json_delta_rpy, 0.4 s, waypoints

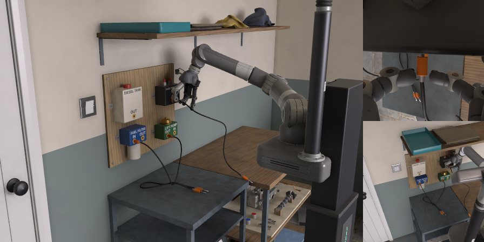R 741 -53 1184, 30 34 -89, 8 -94 -33, 18, tips 0 -23 158, 30 99 174, 0 19 160, -30 100 174. Camera -529 1396 1600, 63 -73 -26, -76 -65 -1

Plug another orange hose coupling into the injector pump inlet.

{"arm": {"position": {"x": -6.4, "y": -0.3, "z": -1.6}, "rotation": {"roll": 0.1, "pitch": 0.2, "yaw": 0.2}, "thumb": {"thumb_x": 0.0, "thumb_y": 1.0, "thumb_z": 0.2}, "index": {"index_x": 0.0, "index_y": 24.2, "index_z": -16.4}, "middle": {"middle_x": 0.0, "middle_y": 0.3, "middle_z": 0.0}, "ring": {"ring_x": 0.0, "ring_y": 21.2, "ring_z": -14.4}}}
